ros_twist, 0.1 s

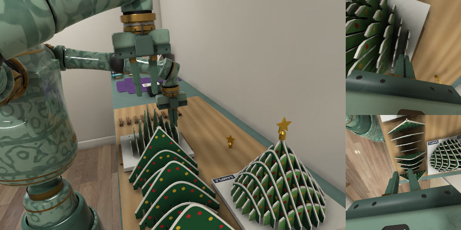R 404 -361 338, -1 1 -100, 100 3 -1, 24. L 529 -48 98, 0 -5 -100, 100 1 0, 2. Base. Camera 348 -852 472, 20 90 -38, 97 -25 -8

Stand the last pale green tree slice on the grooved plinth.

right_twist: {linear: {x: 0.000, y: 0.000, z: 0.000}, angular: {x: 0.00, y: 0.00, z: 0.00}}
right_gripper: {position: 0.024}
left_twist: {linear: {x: 0.002, y: -0.001, z: -0.016}, angular: {x: 0.00, y: 0.00, z: 0.00}}
left_gripper: {position: 0.000}
cmd_vel: {linear: {x: 0.000, y: 0.000}, angular: {z: 0.00}}
